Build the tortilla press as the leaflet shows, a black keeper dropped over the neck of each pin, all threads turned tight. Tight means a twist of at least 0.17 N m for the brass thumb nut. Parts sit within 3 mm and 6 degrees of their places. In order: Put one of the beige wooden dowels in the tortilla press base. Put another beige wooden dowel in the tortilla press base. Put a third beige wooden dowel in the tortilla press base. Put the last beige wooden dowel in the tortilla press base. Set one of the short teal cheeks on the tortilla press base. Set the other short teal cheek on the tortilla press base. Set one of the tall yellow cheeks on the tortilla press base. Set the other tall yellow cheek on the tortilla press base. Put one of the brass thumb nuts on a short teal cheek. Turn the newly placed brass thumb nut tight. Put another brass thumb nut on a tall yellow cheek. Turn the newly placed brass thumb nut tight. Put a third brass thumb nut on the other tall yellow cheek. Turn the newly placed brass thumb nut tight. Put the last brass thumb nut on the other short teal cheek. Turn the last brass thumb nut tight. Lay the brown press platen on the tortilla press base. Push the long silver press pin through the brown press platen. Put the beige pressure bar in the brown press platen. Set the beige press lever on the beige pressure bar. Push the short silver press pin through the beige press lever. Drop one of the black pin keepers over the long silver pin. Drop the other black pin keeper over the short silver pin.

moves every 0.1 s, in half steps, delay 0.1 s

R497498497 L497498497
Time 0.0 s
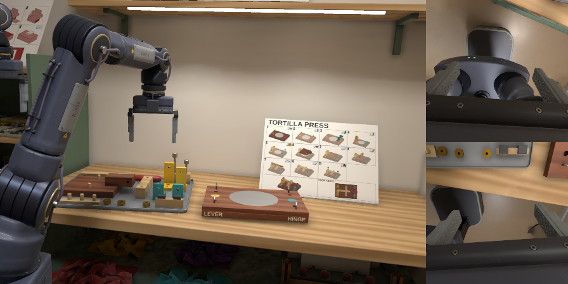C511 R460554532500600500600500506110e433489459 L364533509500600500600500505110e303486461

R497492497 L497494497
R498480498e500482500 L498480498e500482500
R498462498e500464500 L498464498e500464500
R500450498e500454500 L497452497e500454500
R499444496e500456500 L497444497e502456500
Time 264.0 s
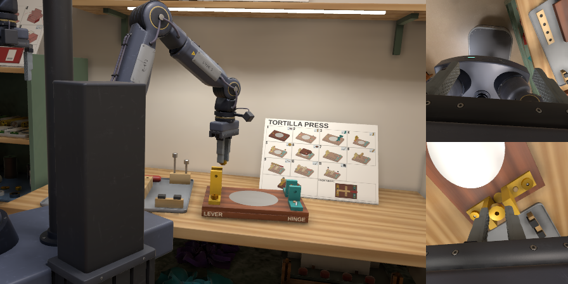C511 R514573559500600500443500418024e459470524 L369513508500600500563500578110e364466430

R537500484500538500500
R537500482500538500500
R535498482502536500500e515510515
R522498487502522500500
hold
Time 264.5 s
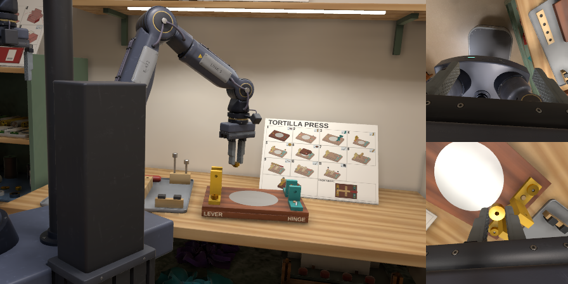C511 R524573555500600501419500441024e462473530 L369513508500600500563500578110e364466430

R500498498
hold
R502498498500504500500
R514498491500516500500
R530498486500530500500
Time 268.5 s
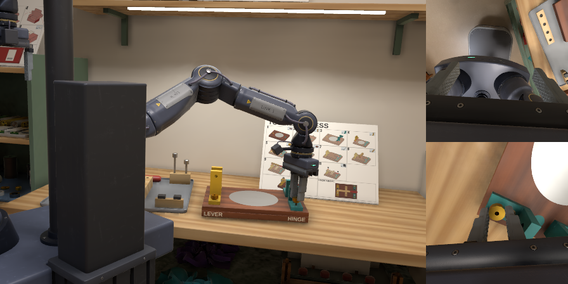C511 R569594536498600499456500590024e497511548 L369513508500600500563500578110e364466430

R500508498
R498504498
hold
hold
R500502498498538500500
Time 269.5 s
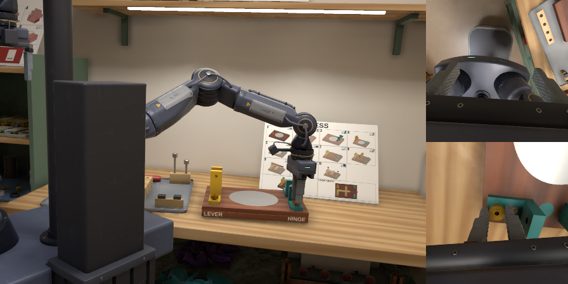C511 R569596536498600499488501599024e497513549 L369513508500600500563500578110e364465430

hold
R498502500500500500510
R498502500500500500507
hold
hold
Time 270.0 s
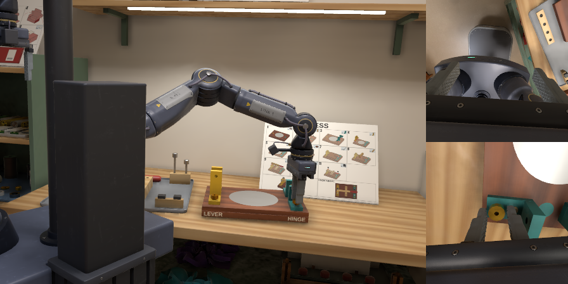C511 R569596536498600499489501599032e497513549 L369513508500600500563500578110e364466430

R499498496
R499500496
R497502497500492500500
R498502498500456500500
R498498498502418500500
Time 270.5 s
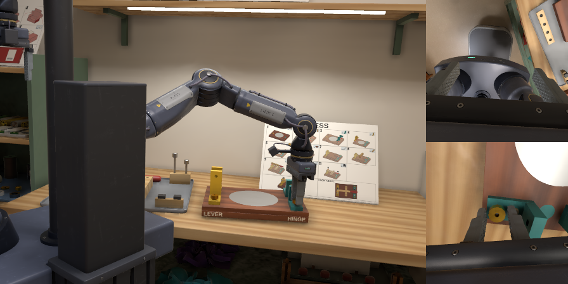C511 R569597536498600499483501599031e497514549 L369513508500600500563500578110e364466430

R500498498502398500500
R498498498502394502500
R500498498502394502500
R500498498502392502500
R500498498502392500500
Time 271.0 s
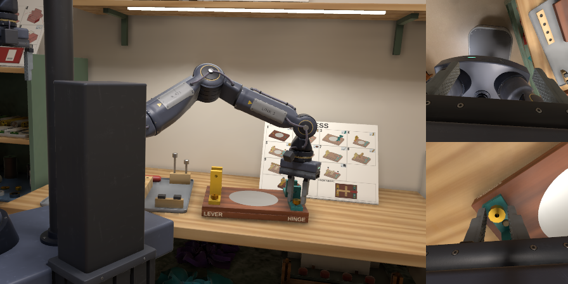C511 R569597535498600499410499544031e498510546 L369513508500600500563500578110e364466430

R498498500502396500500
R498498498502394500500
R498498498500394502500
R500498498500394502500
R500498498502394502500
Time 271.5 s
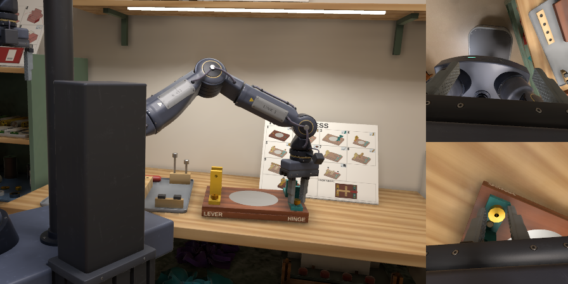C511 R569597536498600499413498450031e499506542 L369513508500600500563500578110e364466430

R500498498502396502500
R498498498502394502500
R498498500502392502500
R498498500502396500500
R500498498502394500500
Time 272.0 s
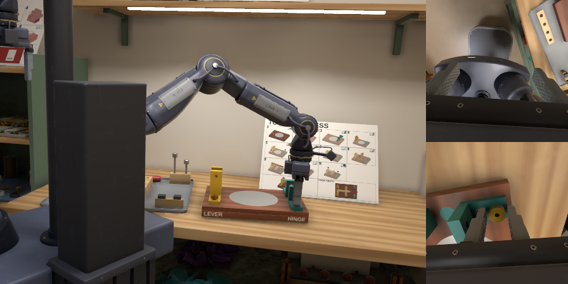C511 R569597536498600499494499400031e500504537 L369513508500600500563500578110e364466430

R500498498502396502500
R500498498502394502500e502498491
R498498498502392500500e499502504
R498498498500394500500
R498498498500392502500e500502502
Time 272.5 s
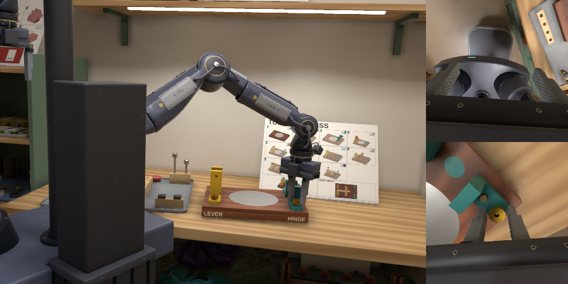C511 R569597536498600499579501439031e500502534 L369513508500600500563500578110e364466430

R500498498502396502500
R500500500502400502500e498502502
R500498498502440500500
R498498500500476500500
hold
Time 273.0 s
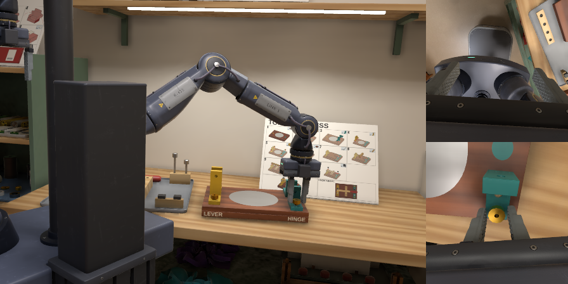C511 R569597536498600499599502511031e501502534 L369513508500600500563500578110e364466430

R498500498500500500469
hold
hold
hold
R500498498500508500500
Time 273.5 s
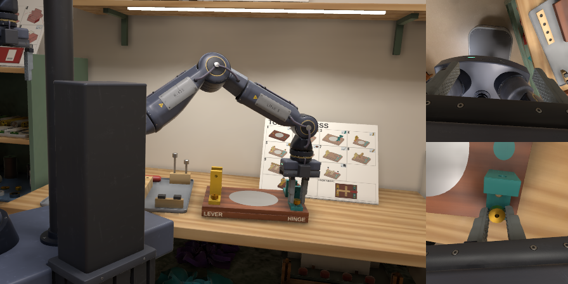C511 R569597536498600499599502511024e501502534 L369513508500600500563500578110e364466430

R500498498500544498500
R500498498498584498500
R500498498498602498500
R498498498498604498500
R498498498498604498500
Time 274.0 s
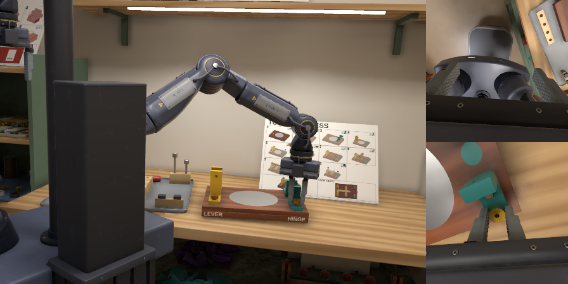C511 R569597536498600499588501452024e500503537 L369513508500600500563500578110e364466430

R498498498498606498500
R498498498498608498500
R498498498498606498500e495516524
R498498498498604498500
R498498498498606498500
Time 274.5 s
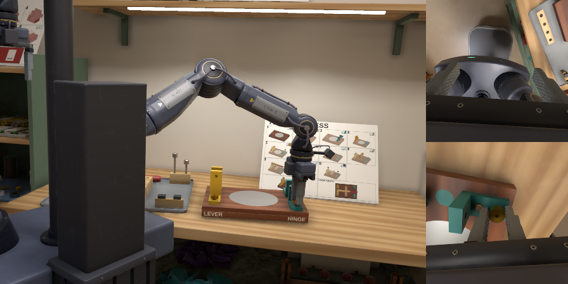C511 R569597536498600499510500400024e499506542 L369513508500600500563500578110e364466430

R498498498498606498500
R498498498498608500500
R498498498498606500500
R498498498496604501500
R498498500496608501500
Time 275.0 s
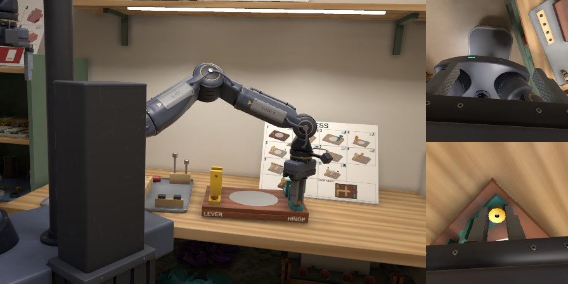C511 R569597535499600500422499437024e498510546 L369513508500600500563500578110e364466430

R498498500498604500500
R498498500498606498500
R498496500498606498500
R498496500500604498500e497520517
R500496500500606498500
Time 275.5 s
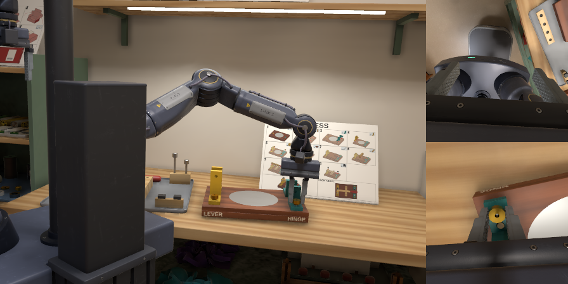C511 R569597535498600499404498529024e497514550 L369513508500600500563500578110e364466430

R500496500498608498500
R500496500498606498500
R500496500498608498500
R500496500498600498500
R500496500498562498500
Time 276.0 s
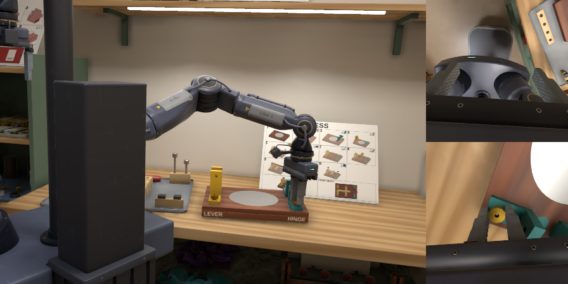C511 R569597535498600499471500596024e497518553 L369513508500600500563500578110e364466430

R500496500500522498500
hold
hold
R500496500500498498510
R500496500500498498507
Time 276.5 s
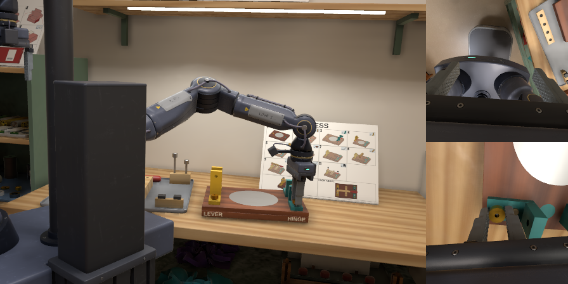C511 R569597536498600499489500599024e496519554 L369513508500600500563500578110e364466430

hold
R500498498
hold
hold
R497500497500476500500
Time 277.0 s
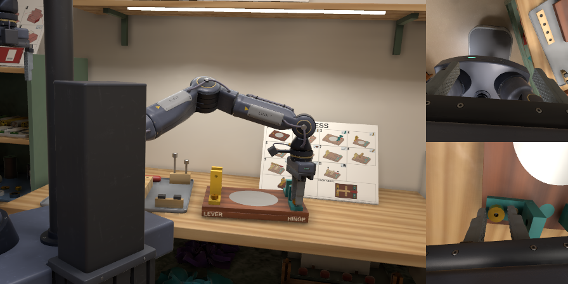C511 R569597536499600499489501599031e496519554 L369513508500600500563500578110e364466430

R498500498500436502500
R500498498502406502500e503494493
R500498498502394500500
R500498498502392500500
R500498498502394502500
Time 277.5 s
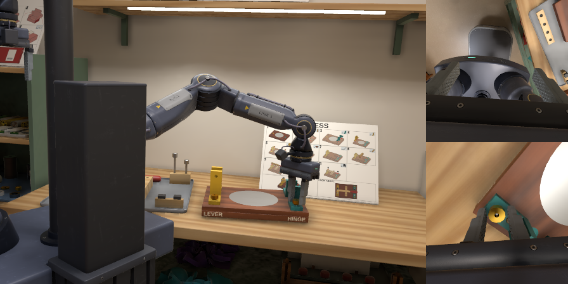C511 R569597536499600499427500569031e496517553 L369513508500600500563500578110e364466430

R500498498502394502500
R498498498502394502500
R498496498500394500500
R500498498500396500500
R500498500502392502500
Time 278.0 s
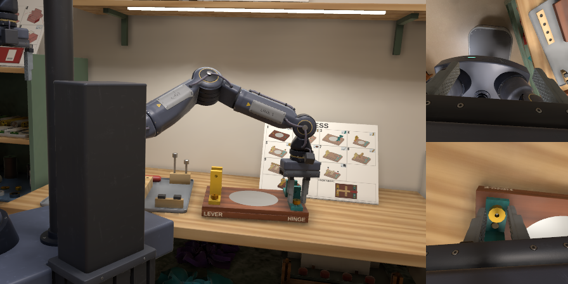C511 R569597536499600499402498478031e497513549 L369513508500600500563500578110e364466430

R500498498502394502500
R500498498502394502500
R498498498502394502500
R498498498502394500500e502492491
R498498498502396500500
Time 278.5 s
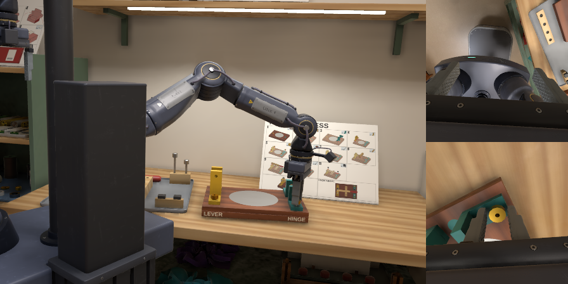C511 R569597536498600499465499406031e498509544 L369513508500600500563500578110e364466430

R498498498500396502500
R500498498500394502500
R500498498502394502500
R500498498502392502500
R500498498502394500500
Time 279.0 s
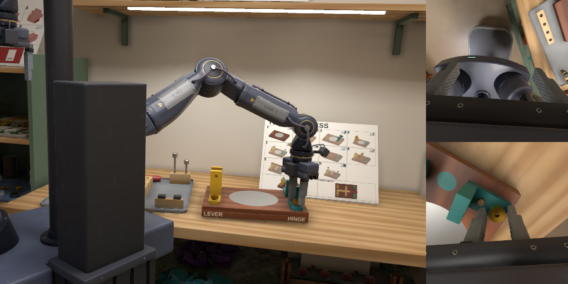C511 R569597535498600499558500418031e499506541 L369513508500600500563500578110e364466430

R498498500502394500500
R498498498502394502500
R498498498502392502500
R500498498502396500500
R500498498502394500500e502496491
